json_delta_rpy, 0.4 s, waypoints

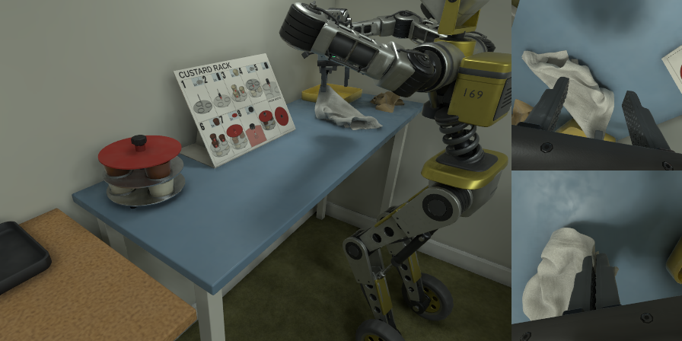R 520 -60 111, 0 0 -100, 65 -76 0, 2. L 337 120 196, 13 -31 -94, 82 57 -7, 59. Base. Camera -344 1077 463, 66 -59 -46, -66 -75 0

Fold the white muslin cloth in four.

{"right": {"position": {"x": -18.6, "y": -4.4, "z": 49.3}, "rotation": {"roll": -0.2, "pitch": 0.1, "yaw": 2.5}}, "left": {"position": {"x": 4.1, "y": 9.0, "z": 2.1}, "rotation": {"roll": -8.6, "pitch": -4.3, "yaw": -2.1}}, "base": {"forward": -0.2, "left": 0.0, "turn_left": 0.0}}
